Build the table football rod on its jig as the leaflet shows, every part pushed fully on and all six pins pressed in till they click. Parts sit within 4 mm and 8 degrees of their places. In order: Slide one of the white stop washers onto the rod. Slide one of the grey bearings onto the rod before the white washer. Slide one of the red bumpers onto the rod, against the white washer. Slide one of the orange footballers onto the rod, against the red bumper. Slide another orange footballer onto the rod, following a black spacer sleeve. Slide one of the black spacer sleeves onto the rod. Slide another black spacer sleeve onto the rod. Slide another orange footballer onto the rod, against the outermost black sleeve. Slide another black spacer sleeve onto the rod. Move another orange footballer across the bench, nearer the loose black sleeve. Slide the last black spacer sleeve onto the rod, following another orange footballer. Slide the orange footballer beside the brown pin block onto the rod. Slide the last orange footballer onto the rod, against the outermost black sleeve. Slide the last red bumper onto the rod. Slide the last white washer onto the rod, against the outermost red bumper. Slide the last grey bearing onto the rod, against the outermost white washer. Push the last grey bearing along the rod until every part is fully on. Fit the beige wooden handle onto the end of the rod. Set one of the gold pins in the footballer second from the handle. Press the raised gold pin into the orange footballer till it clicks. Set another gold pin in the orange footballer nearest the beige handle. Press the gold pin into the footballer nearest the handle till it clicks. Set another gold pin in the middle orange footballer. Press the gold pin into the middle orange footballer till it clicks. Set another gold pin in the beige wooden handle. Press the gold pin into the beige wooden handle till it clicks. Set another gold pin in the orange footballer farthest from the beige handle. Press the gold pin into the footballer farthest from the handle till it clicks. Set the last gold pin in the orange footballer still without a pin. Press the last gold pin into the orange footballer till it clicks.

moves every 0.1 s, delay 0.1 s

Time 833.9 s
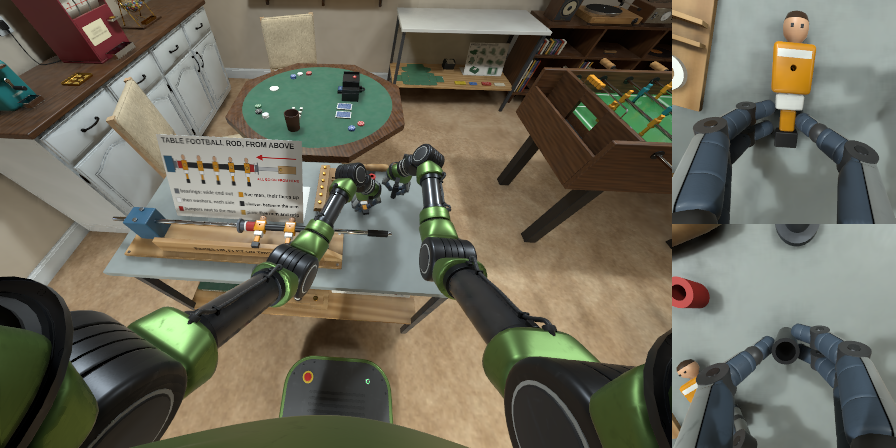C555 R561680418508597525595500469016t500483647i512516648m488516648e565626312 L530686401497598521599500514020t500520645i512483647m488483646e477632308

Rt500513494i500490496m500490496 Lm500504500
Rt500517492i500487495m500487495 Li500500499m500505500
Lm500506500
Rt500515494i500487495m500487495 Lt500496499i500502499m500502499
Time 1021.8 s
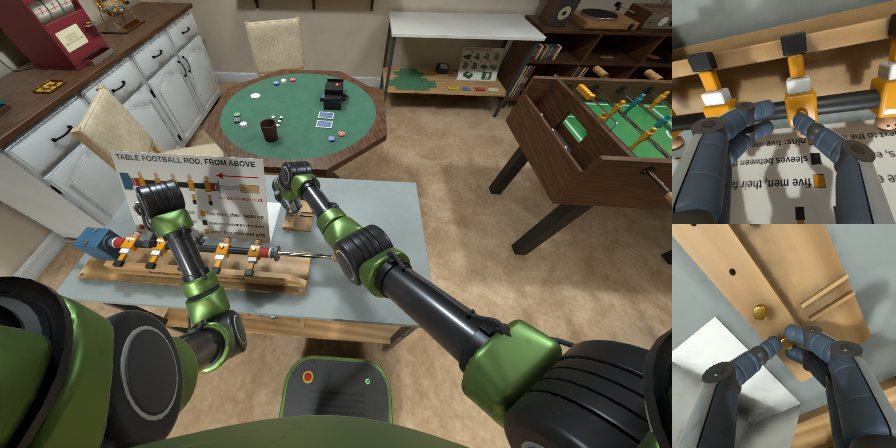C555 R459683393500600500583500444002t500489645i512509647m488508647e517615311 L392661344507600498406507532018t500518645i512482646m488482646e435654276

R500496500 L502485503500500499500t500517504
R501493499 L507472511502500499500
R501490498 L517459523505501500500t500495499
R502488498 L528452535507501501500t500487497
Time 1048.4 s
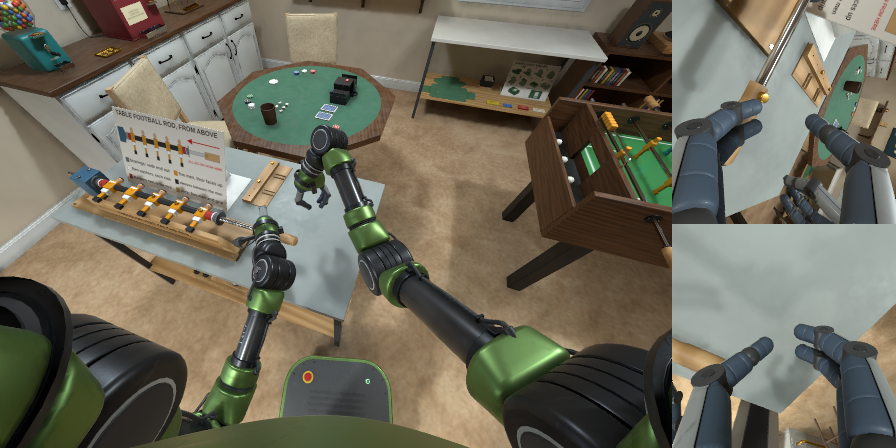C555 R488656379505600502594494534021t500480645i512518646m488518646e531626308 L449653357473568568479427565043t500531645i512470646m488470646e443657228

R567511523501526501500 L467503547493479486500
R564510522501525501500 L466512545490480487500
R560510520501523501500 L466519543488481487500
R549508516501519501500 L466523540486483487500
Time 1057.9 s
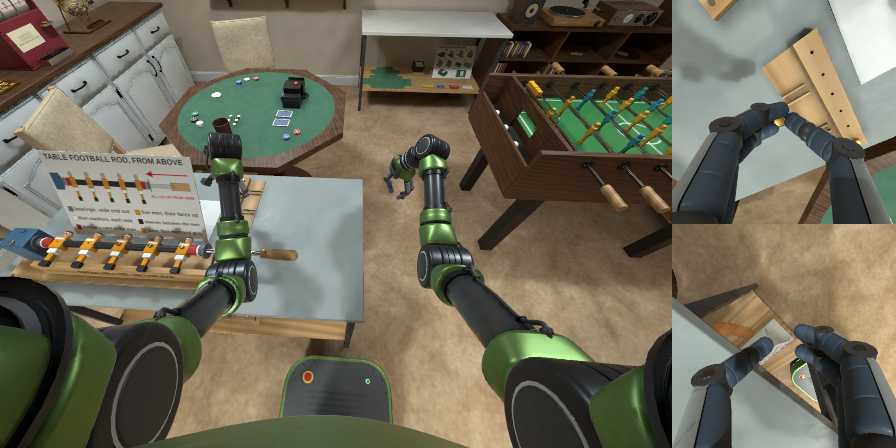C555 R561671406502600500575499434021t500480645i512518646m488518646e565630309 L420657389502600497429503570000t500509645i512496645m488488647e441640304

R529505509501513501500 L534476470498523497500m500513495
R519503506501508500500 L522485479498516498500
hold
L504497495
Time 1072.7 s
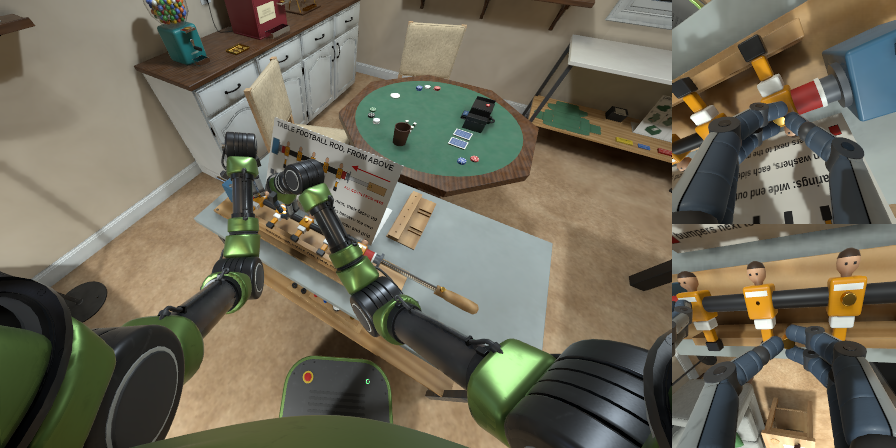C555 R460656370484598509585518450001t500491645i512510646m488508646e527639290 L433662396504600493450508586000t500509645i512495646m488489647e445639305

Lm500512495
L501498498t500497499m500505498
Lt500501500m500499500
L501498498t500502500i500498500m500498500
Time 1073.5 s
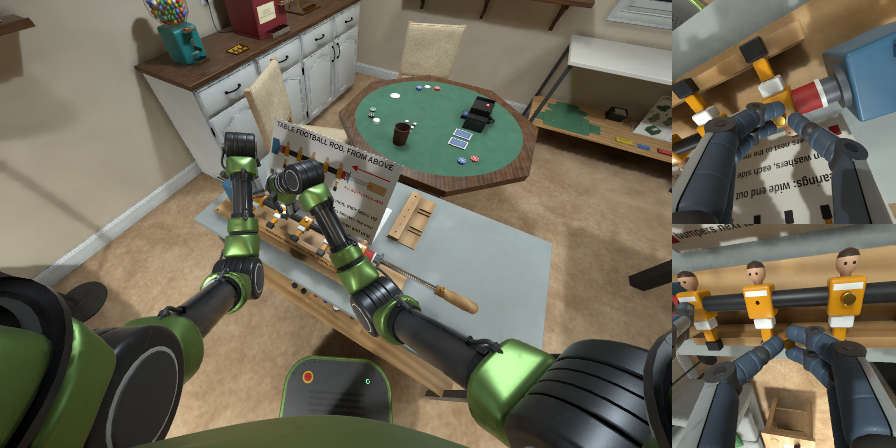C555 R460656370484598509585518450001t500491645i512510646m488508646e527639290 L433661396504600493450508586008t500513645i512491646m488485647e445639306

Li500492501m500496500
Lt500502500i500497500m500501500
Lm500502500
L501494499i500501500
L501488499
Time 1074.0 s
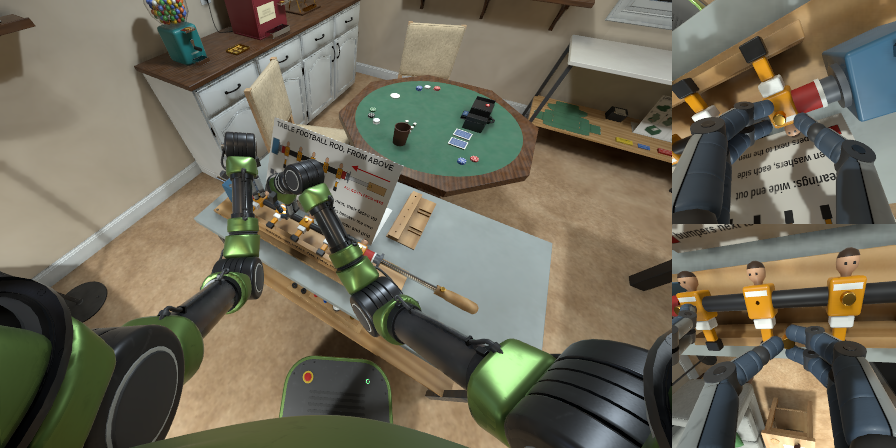C555 R460656370484598509585518450001t500491645i512510646m488508646e527639290 L433661396504600493450508586020t500519645i512481646m488482647e445639306

L502485498
L503487495
L506492489
L510496483
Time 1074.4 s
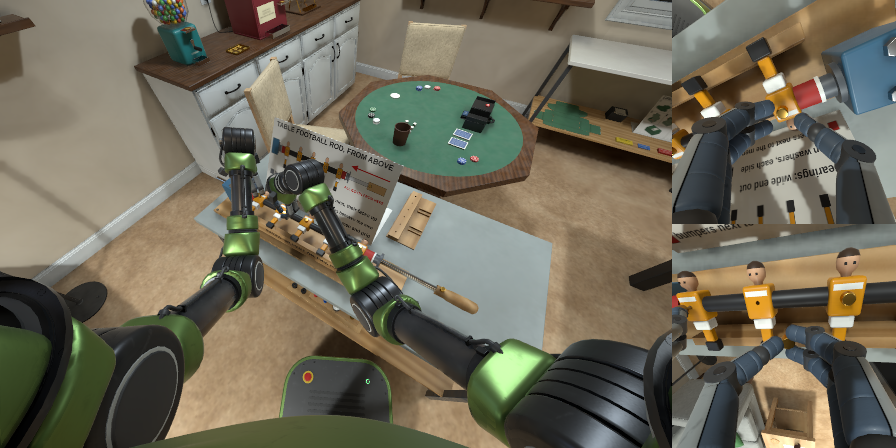C555 R460656370484598509585518450001t500491645i512510646m488508646e527639290 L433657395504600493450508587020t500519645i512482646m488482647e445638306

L510503483
L507509489
L503513495
L501512499
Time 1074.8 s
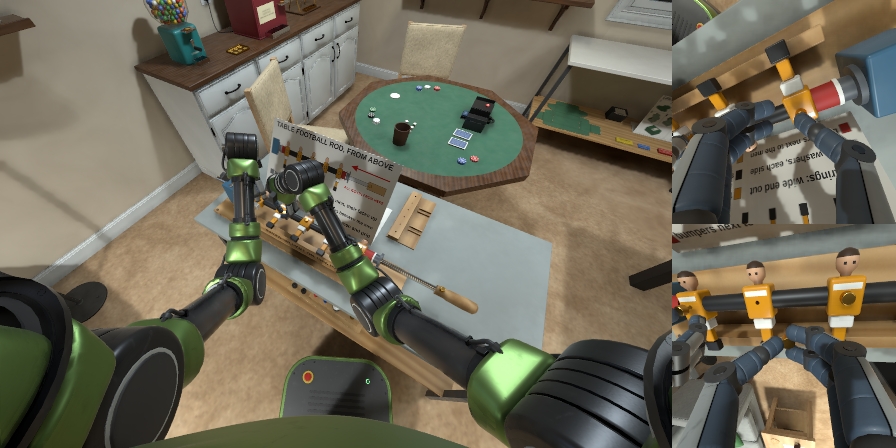C555 R460656370484598509585518450001t500491645i512510646m488508646e527639290 L435659391504600494450507587019t500519645i512482646m488482647e446641303

L501512499
L501513499t500502501
L501512498
L501511498t500504502
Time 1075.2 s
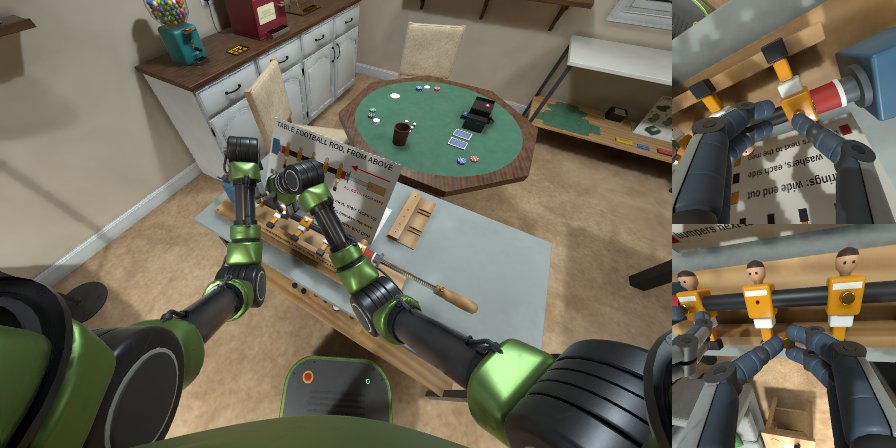C555 R460656371484598509585518450001t500491645i512510646m488508646e527639291 L435661392503600495450506587017t500516644i512482646m488482647e446642302

Lt500505502
hold
Lt500506503
hold
L501505497t500507503
L501500498
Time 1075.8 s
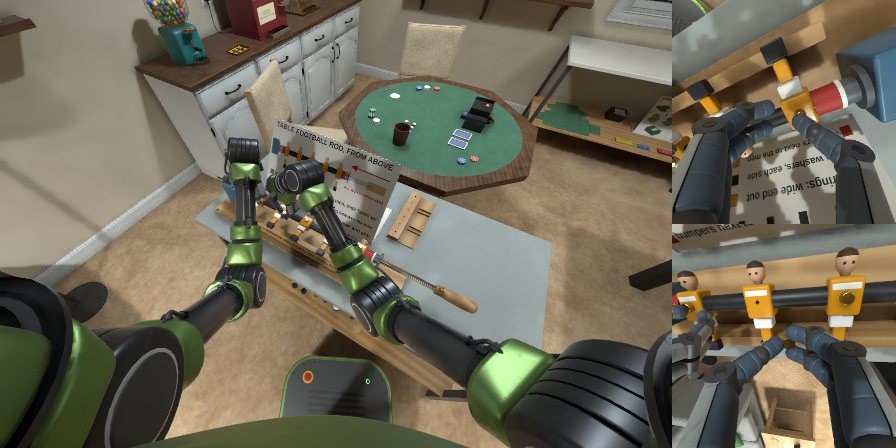C555 R460656371484598509585518450001t500491645i512510646m488508646e527639291 L435662392503600495450506587018t500517645i512482646m488482647e446642302

R500499501 L500492497t500507503
R499497504499500498500 L496480495t500507503
R497495508497500496500 L490469491
R494493514496500493500 L479463483t500498499
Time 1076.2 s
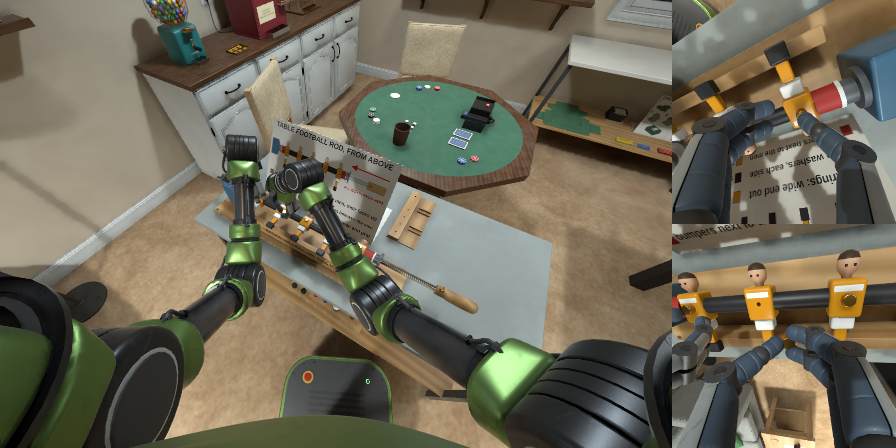C555 R460656371485599508585517450001t500491645i512510646m488508646e527638291 L435658390504600493450507587024t500523648i512482646m488482647e446642302

R491494519494500490500 L469464475t500496498
R489499524493500487500 L463470471t500496498
R488503525493500487500 L463476471
R491505521494499489500 L469483476
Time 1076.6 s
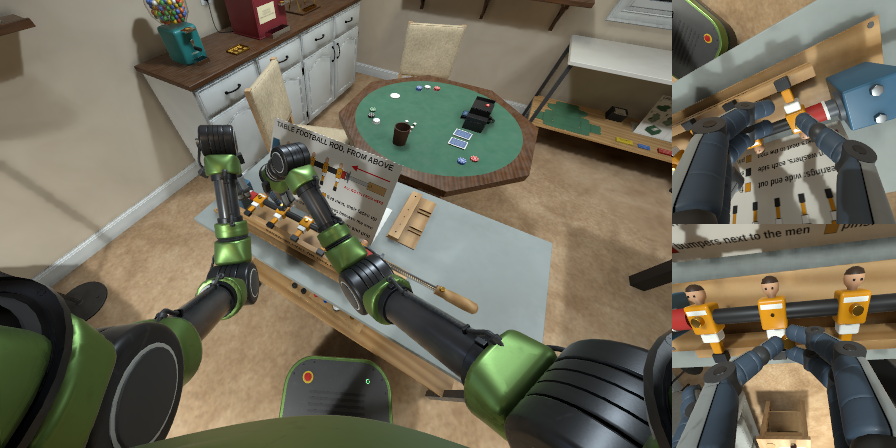C555 R457655378497600501586503449001t500491645i512510646m488508646e521629299 L425647383504600494450507587021t500520646i512482646m488482647e442641303

R494504514496500492500 L478487482
R498501507 L489492489
R500500502500500498500
hold
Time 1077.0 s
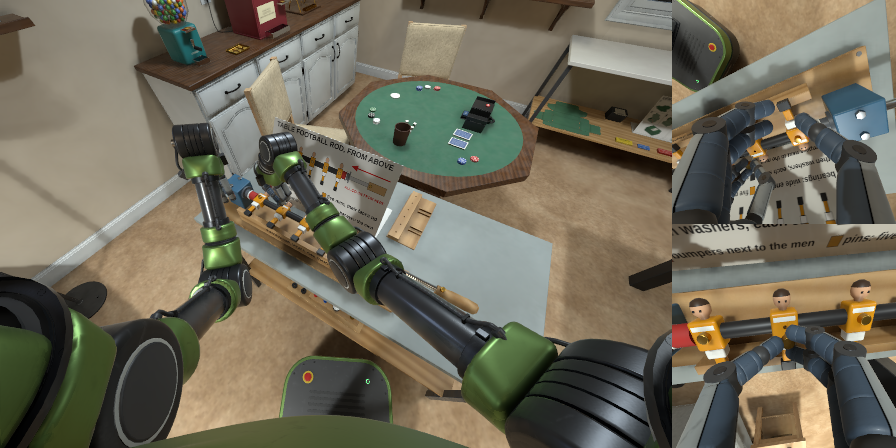C555 R455656383507600496586492449001t500491645i512510646m488508646e515616306 L418643377504600494450507587021t500520646i512482646m488482647e439642301

hold
hold
L500499499
hold
R501500499
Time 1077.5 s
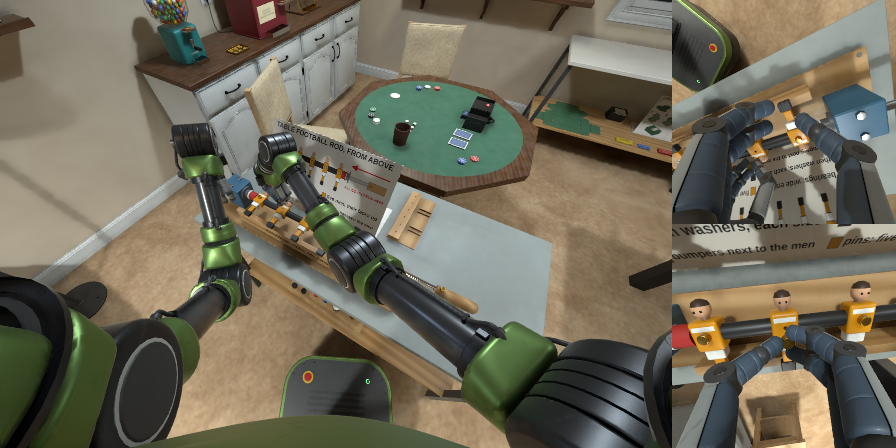C555 R455656383507600496586492450001t500491645i512510646m488508646e515616306 L417643377504600493450508586021t500520646i512482646m488482647e438642301

R502503499
R502505499
R502506499
R501506499
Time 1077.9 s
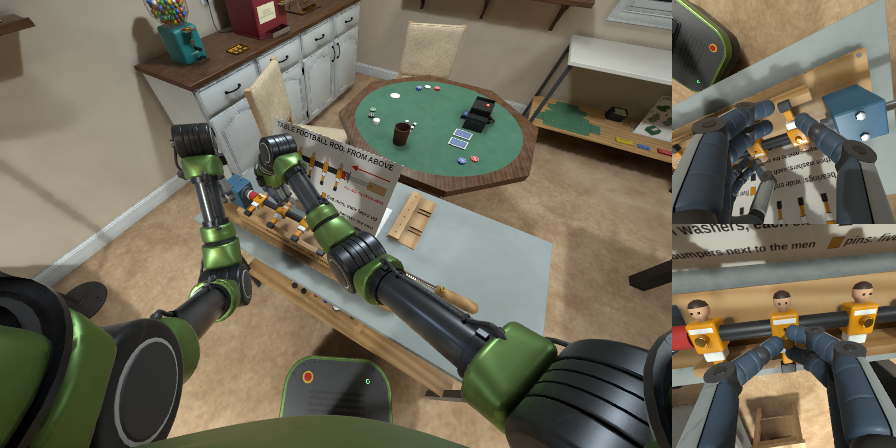C555 R455658383507600496586492450001t500491645i512510646m488508646e515616306 L417643377504600493450508586021t500520646i512482646m488482647e438642301

R501506499
R501506499
R501506498
R501506498
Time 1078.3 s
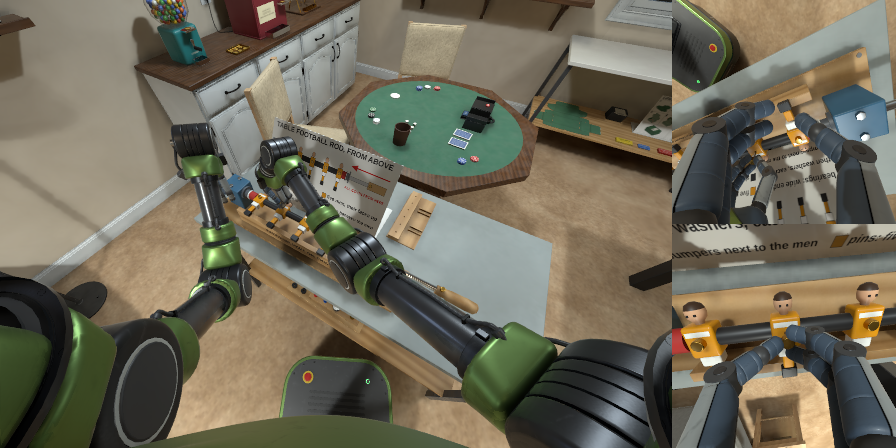C555 R455660383507600496586492449001t500491645i512510646m488508646e515617306 L417643377504600493450508586021t500520646i512482646m488482647e438642301

R501506498
R501506499
R501507499
R501499499
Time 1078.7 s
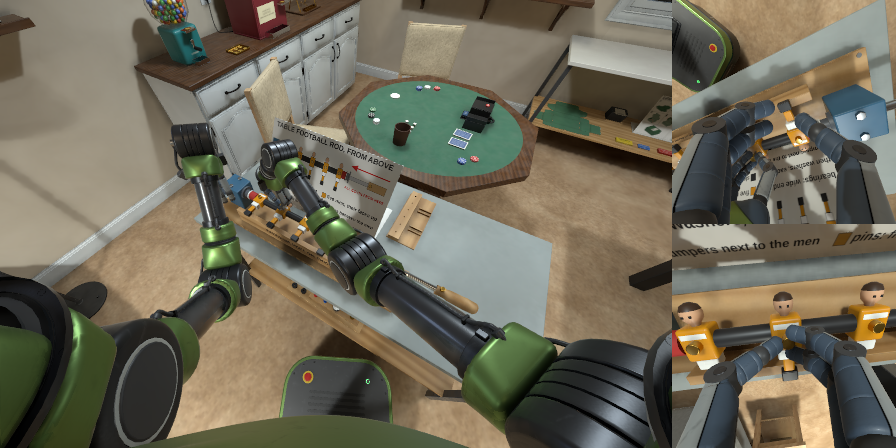C555 R455662383507600496586492450001t500491645i512510646m488508646e515617306 L417643377504600493450508587021t500520646i512482646m488482647e438642301

hold
hold
hold
hold
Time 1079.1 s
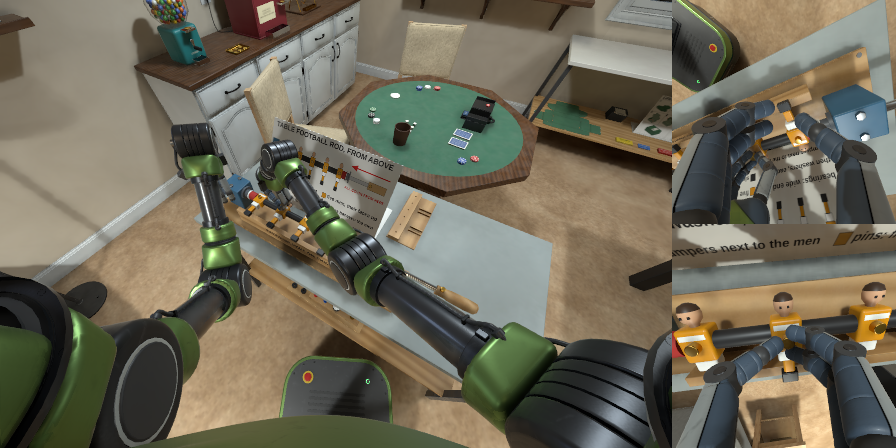C555 R455662383507600496586492450001t500491645i512510646m488508646e515617305 L417643377504600493450508586021t500520646i512482646m488482647e438642301

hold
hold
Rt500503499i500496498m500498499
Rt500499500i500501500m500501500
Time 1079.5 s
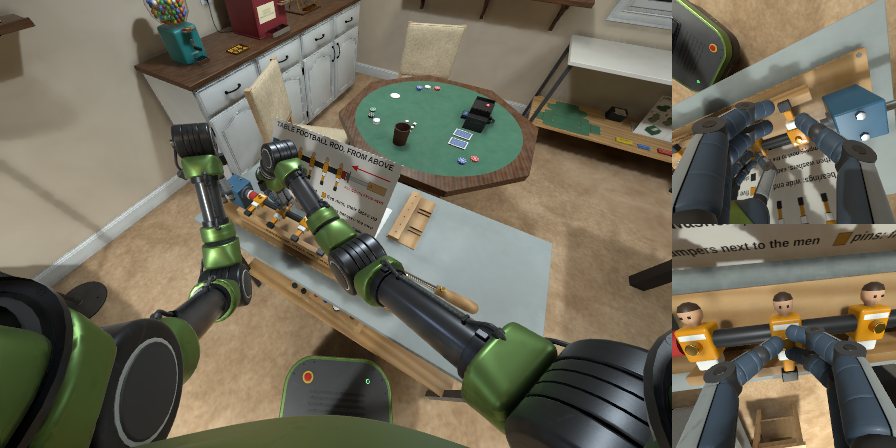C555 R455662383507600496586492450001t500491645i512510646m488508646e515617306 L417643377504600493450508586021t500520646i512482646m488482647e438642301

Rt500498500i500502500m500502500
Rt500497500i500503500m500503500
Rt500497500i500503500m500504500
Rt500493500i500506500m500508500
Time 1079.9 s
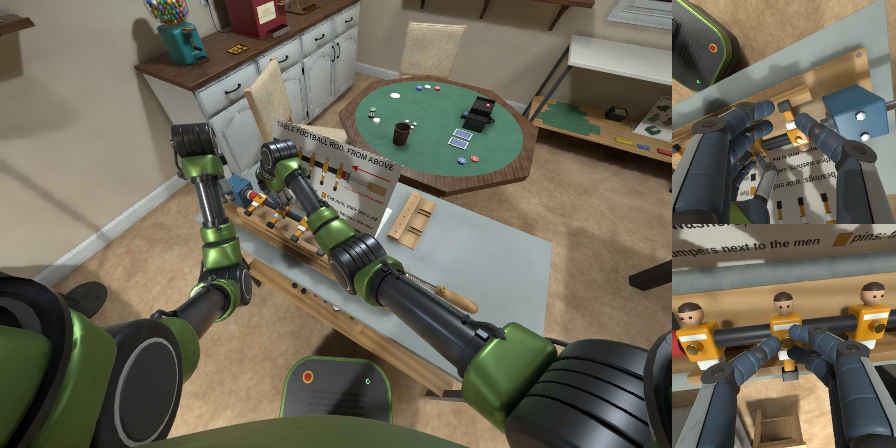C555 R455662383507600496586492450007t500488645i512514646m488510646e515617306 L417643377504600493450508586021t500520646i512482646m488482647e438642301

Ri500506500m500507500
Ri500502500
Rt500498500
hold
R502495498
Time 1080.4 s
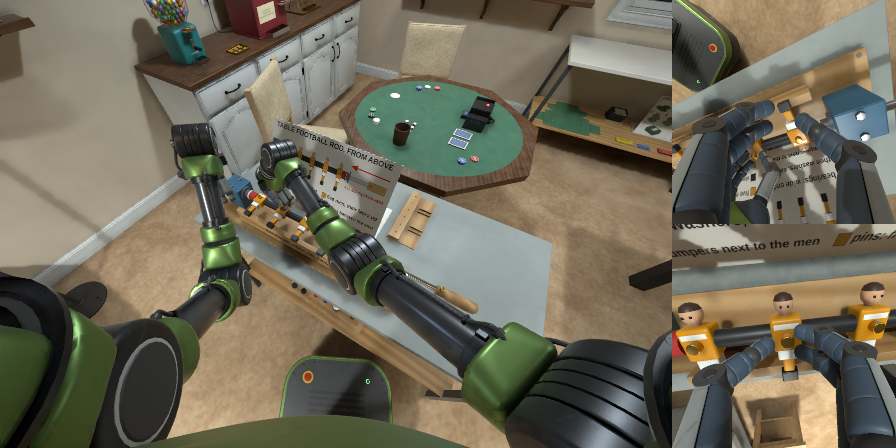C555 R455662383507600496586492450019t500482645i512518646m488518646e515617306 L417643377504600493450508586021t500520646i512482646m488482647e438642301

R502488498
R503484498
R504485497
R509491494
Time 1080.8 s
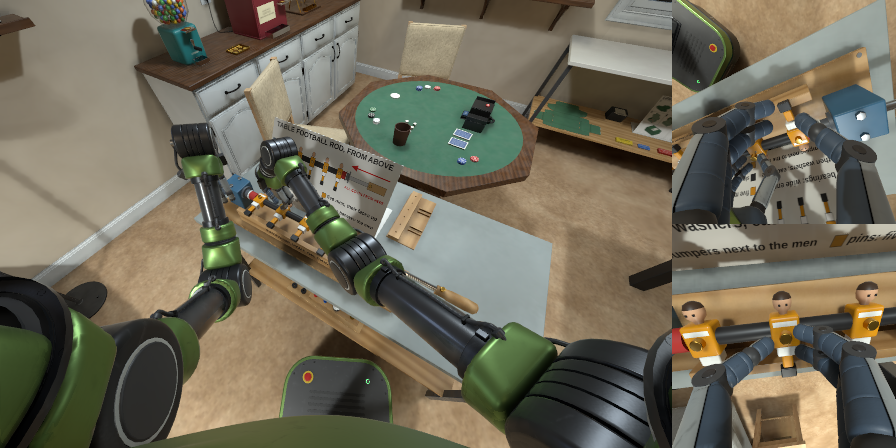C555 R455659383507600496586492450019t500481645i512518646m488518646e515617306 L417643377504600493450508586021t500520646i512482646m488482647e438642301

R516496490
R517503489
R512510492
R505514496
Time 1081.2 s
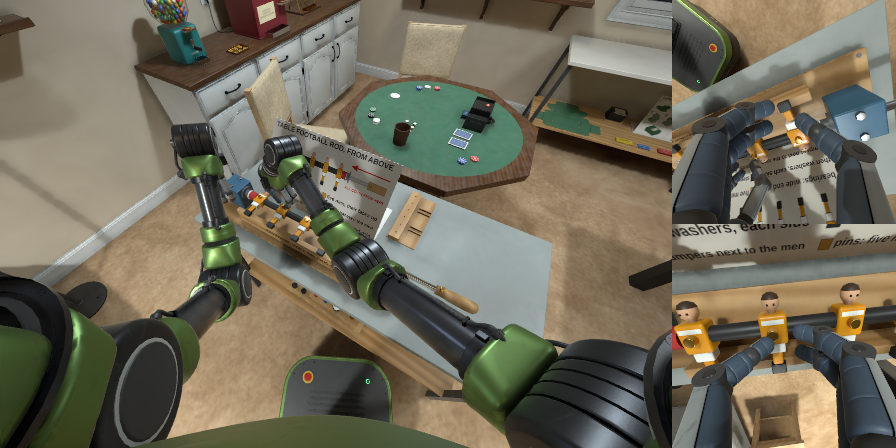C555 R459657381507600497586493449019t500481645i512518646m488518646e518621304 L417643377504600493450508586021t500520646i512482646m488482647e438642301

R502514499
R501513499t500499501
R502513499
R502513499t500496502
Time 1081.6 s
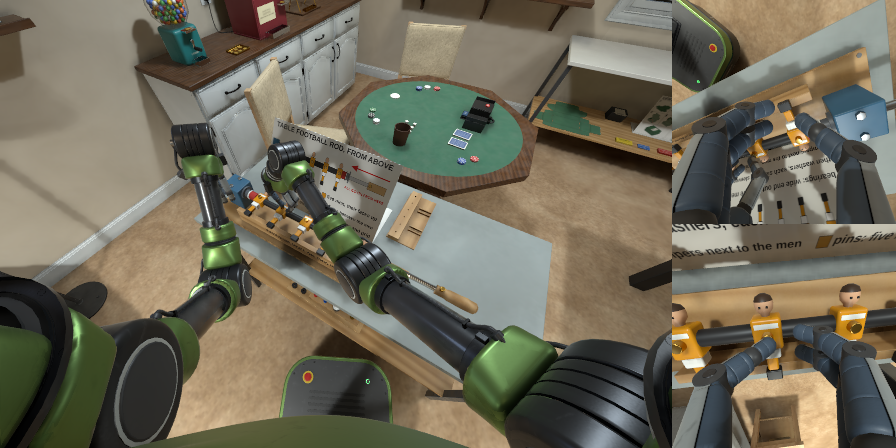C555 R459660381506600497586493450017t500484644i512518646m488518646e518623303 L417643377504600493450508587021t500520646i512482646m488482647e438642301

Rt500495502
Rt500494502
R503508498t500493503
Rt500492503
Rt500491503
R503506498
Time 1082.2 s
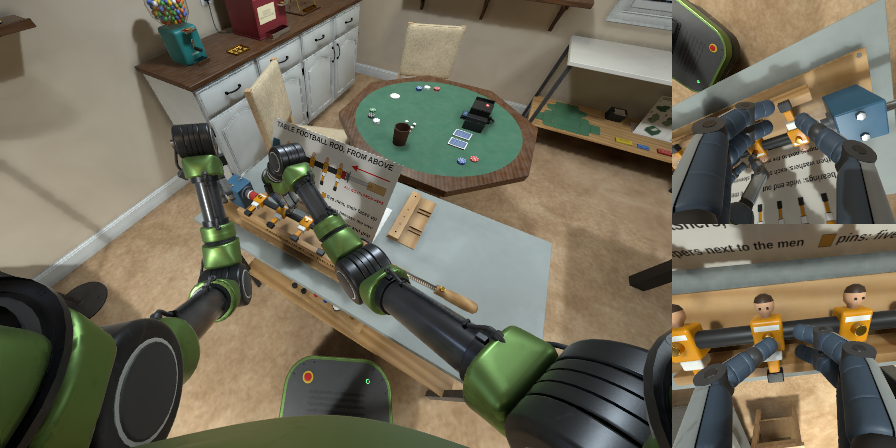C555 R459662381505600497586494450016t500484644i512518646m488518646e518623304 L417643378504600493450508587021t500520646i512482646m488482647e438642302

R503501499t500490504
R502492498
R500479497t500491504
R498464495
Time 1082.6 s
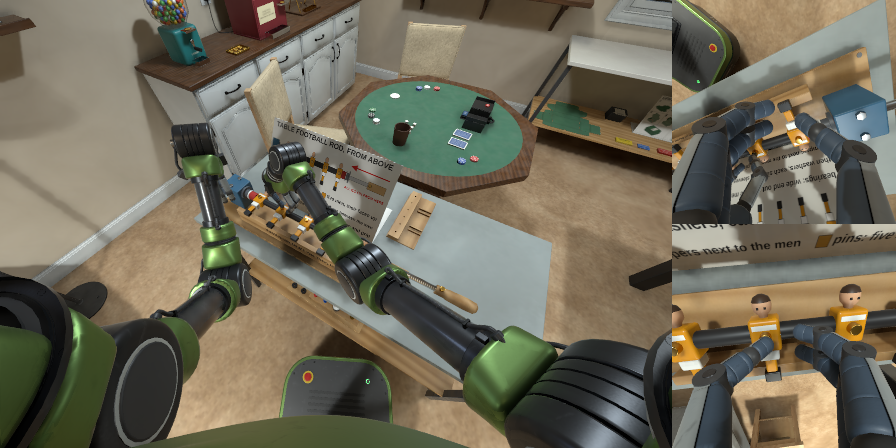C555 R460661380506600496586493450023t500478647i512518646m488518646e518623303 L417643377504600493450508586021t500520646i512482646m488482647e438642301

R494452489t500502499
R492450483t500505498
R491457482t500505498
R493467485i500501500
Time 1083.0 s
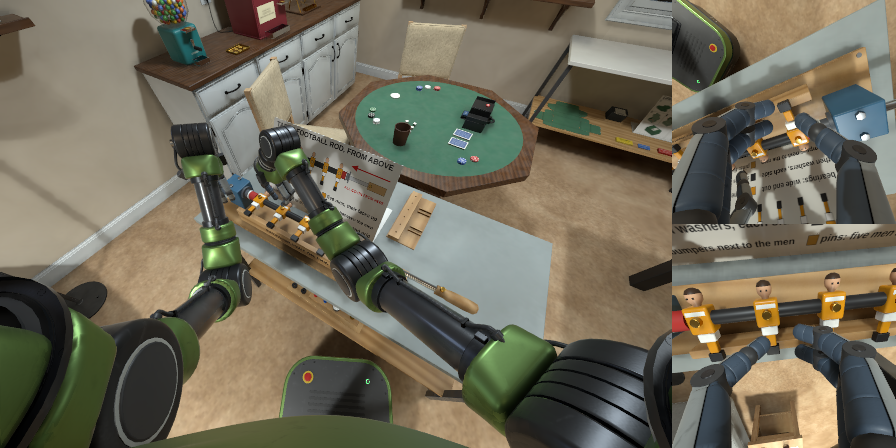C555 R458646377506600497586493450022t500478647i512517646m488518646e516621304 L417643377504600493450508586021t500520646i512482646m488482647e438642301

R496481491t500502499
R499491495
hold
hold
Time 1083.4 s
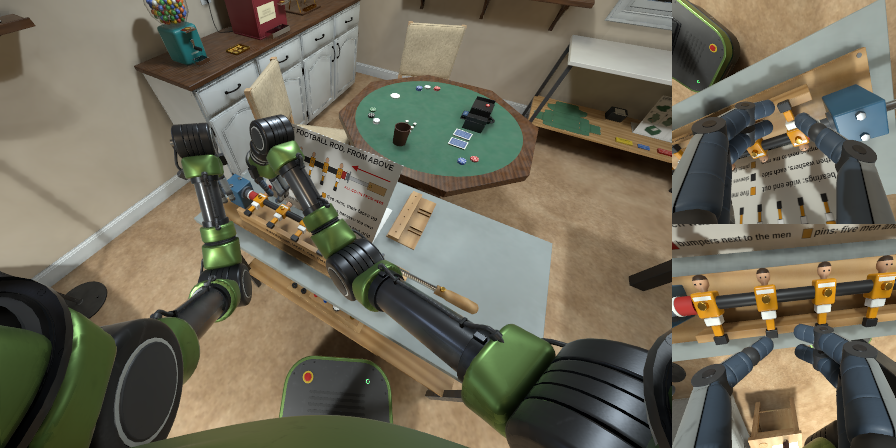C555 R456640374507600496586492449020t500481645i512518646m488518646e514619303 L417643377504600493450508586021t500520646i512482646m488482647e438642301

hold
hold
hold
hold
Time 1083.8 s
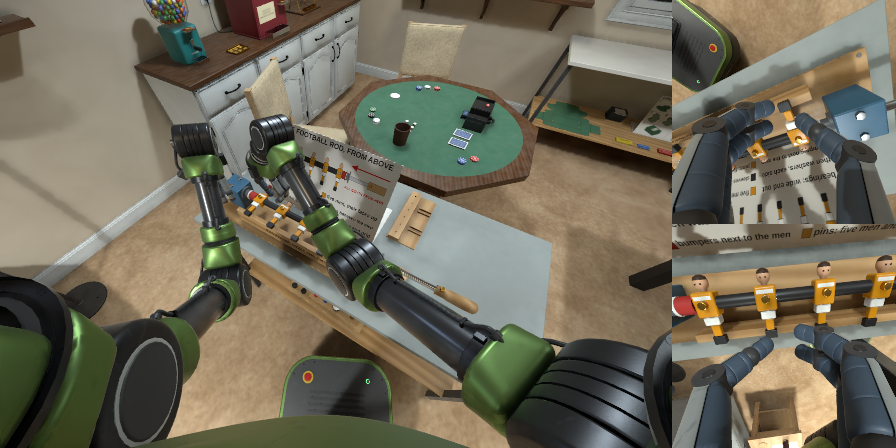C555 R456640374507600496586492450020t500481645i512518646m488518646e514619304 L417643377504600493450508586021t500520646i512482646m488482647e438642301

hold
hold
hold
hold
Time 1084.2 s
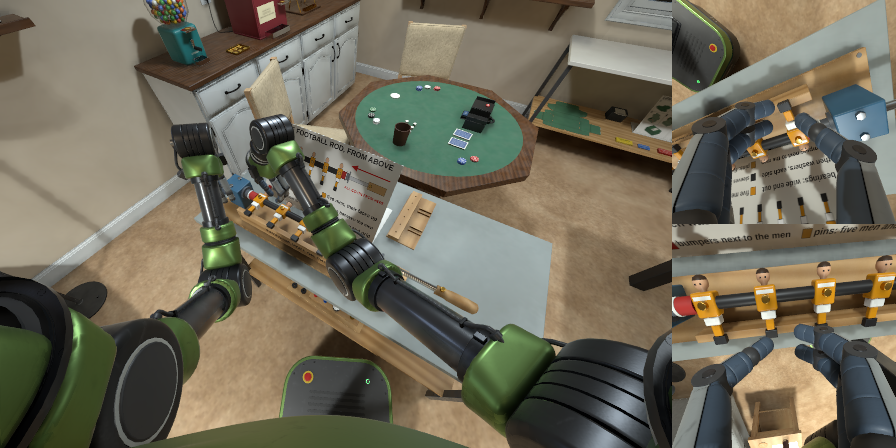C555 R456640374507600496586492450020t500481645i512518646m488518646e514619304 L417643377504600493450508586021t500520646i512482646m488482647e438642301

done
